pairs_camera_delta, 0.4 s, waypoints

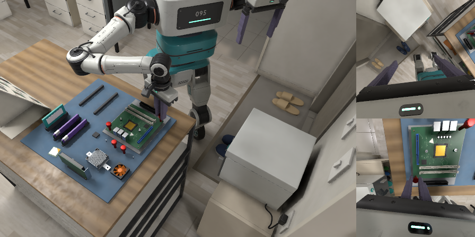R -70 -16 1068, -5 62 78, -73 -56 39, 18. L 293 -313 1007, -6 62 78, -92 26 -28, 128. Base. Camera 903, 6 -62 -78

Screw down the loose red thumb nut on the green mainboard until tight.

R: position x=+0 y=+0 z=+0 rotation rx=-2.4 ry=+26.3 rz=+33.1 grip=+15 | L: position x=+0 y=+0 z=+0 | base forward=+0 left=+0 turn_left=+0.0
